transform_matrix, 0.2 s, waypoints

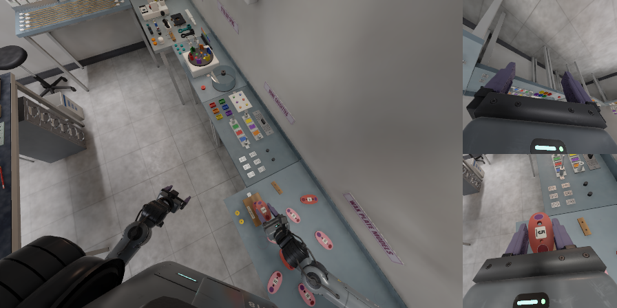R 288 -112 212, 56 56 -61, 71 -71 0, 49. L 231 292 184, 44 5 -90, 19 97 15, 94. Base. Camera 213 18 984, 34 12 -93, 32 -95 0
right matrix: 0.432 0.708 0.559 0.288 0.429 -0.706 0.563 -0.112 0.794 -0.003 -0.608 0.212; gripper: 0.049
left matrix: -0.879 0.186 0.439 0.231 0.231 0.972 0.051 0.292 -0.417 0.147 -0.897 0.184; gripper: 0.094
base: 0.000 0.000 0.000

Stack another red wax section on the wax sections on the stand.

right matrix: 0.432 0.708 0.559 0.298 0.429 -0.707 0.563 -0.109 0.793 -0.003 -0.609 0.209; gripper: 0.039
left matrix: -0.879 0.186 0.439 0.230 0.231 0.972 0.050 0.291 -0.417 0.146 -0.897 0.183
